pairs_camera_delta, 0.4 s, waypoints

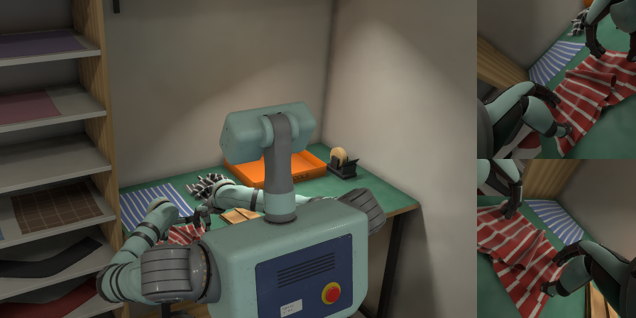R -120 229 1765, -10 90 41, -57 -39 72, 42, tips 12 12 104, 18 67 105, 4 67 105. L -238 262 1693, 5 87 49, 45 42 -79, 42, tips 12 -12 104, 18 -66 106, 3 -66 105. Base. Camera 1013, 2 -90 -44

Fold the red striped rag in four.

R: position x=+0 y=+8 z=+4 rotation rx=+0.0 ry=+0.2 rz=+0.1 grip=-1 thumb thumb_x=+0 thumb_y=+0 thumb_z=+0 index index_x=+0 index_y=+0 index_z=+0 middle middle_x=+0 middle_y=+0 middle_z=+0 | L: position x=+0 y=+9 z=+4 rotation rx=+0.1 ry=+0.0 rz=+0.0 grip=+1 thumb thumb_x=+0 thumb_y=+0 thumb_z=+0 index index_x=+0 index_y=+0 index_z=+0 middle middle_x=+0 middle_y=+0 middle_z=+0 | base forward=+0 left=+0 turn_left=+0.0
